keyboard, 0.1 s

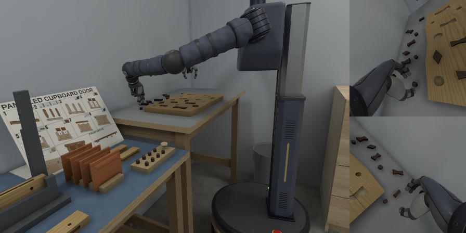R 105 160 1600, 0 100 0, -96 0 30, 50, tips 15 14 124, 23 80 125, 6 79 125, -10 40 66, -21 39 60. L -207 244 1222, 0 100 6, -4 6 -100, 37, tips 15 -21 125, 24 -72 125, 6 -73 125, -10 -40 66, -21 -39 59. Base. Camera 1133, -1 27 96, 100 5 0

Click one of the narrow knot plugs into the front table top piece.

L> f9 x6 thumb -1 -5 0 index 0 3 1 middle 0 4 0
